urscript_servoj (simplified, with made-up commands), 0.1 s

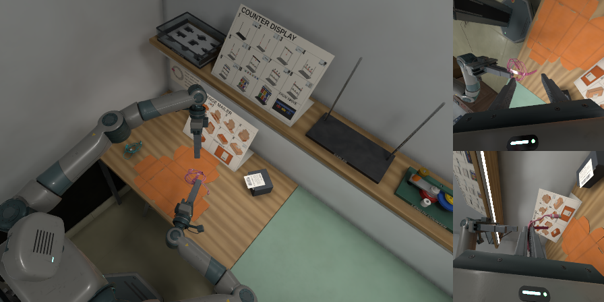R joints 60 39 -86 134 -25 -71 -6, 634 -46 1141, 93 38 0, 0 -1 -100, 6. L joints 100 8 -86 39 118 -104 -15, 723 39 1212, -29 -32 -90, 73 54 -42, 70. Torso joints 790. Base. Camera 148 -442 2308, 49 29 -82, 63 -77 11
right: servoj([1.0474, 0.6758, -1.4998, 2.3352, -0.4432, -1.2393, -0.1011])
right: rq_move(243)
left: servoj([1.7495, 0.1354, -1.5063, 0.6762, 2.0625, -1.8188, -0.2630])
left: rq_move(116)
set_torso([0.790])
set_base([0.000, 0.000, 0.0000])

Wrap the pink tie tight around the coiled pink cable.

right: servoj([1.0453, 0.6783, -1.4988, 2.3348, -0.4468, -1.2368, -0.0974])
right: rq_move(244)
left: servoj([1.7494, 0.1330, -1.5063, 0.6747, 2.0626, -1.8187, -0.2628])
